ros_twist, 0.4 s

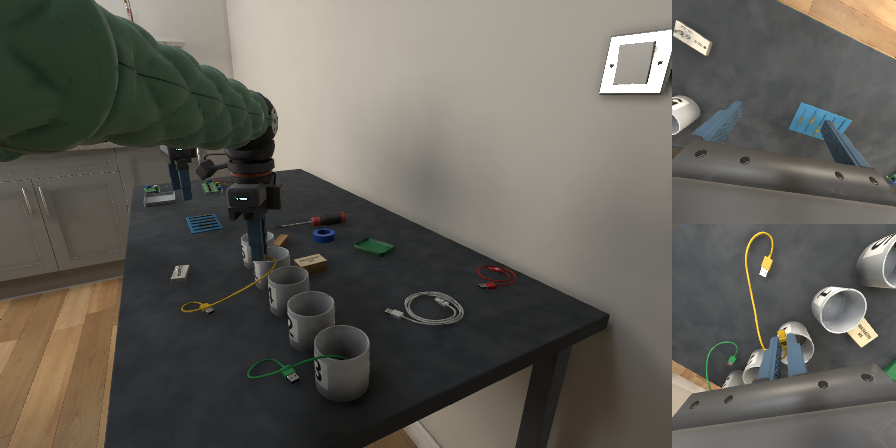R 772 -257 114, 0 0 -100, 62 78 0, 10. L 739 153 137, 0 0 -100, 0 100 0, 110. Base. Camera 574 -787 360, 52 78 -34, 83 -56 -1

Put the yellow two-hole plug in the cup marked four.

right_twist: {linear: {x: 0.084, y: -0.037, z: -0.009}, angular: {x: 0.01, y: 0.00, z: -0.49}}
right_gripper: {position: 0.000}
left_twist: {linear: {x: 0.000, y: 0.000, z: 0.000}, angular: {x: 0.00, y: 0.00, z: 0.00}}
left_gripper: {position: 0.110}
cmd_vel: {linear: {x: 0.000, y: 0.000}, angular: {z: 0.000}}
